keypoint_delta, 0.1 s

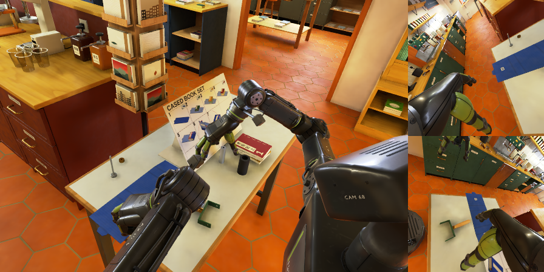R 86 554 625, 11 99 -4, -97 9 -24, 96, tips 15 -12 123, 23 106 124, 6 106 125, -10 40 66, -21 39 60. L -100 543 348, 0 100 0, 94 0 -33, 96, tips 15 12 123, 23 -106 124, 6 -106 125, -10 -40 66, -21 -39 60. Base. Camera 778, 4 61 79, 100 -7 0

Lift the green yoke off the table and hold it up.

R489511491497502515507500484t500500500i499500500m499500500r500500500l500500500 L500500500500500499500500500t500500500i499500500m500500500r500500500l500500500
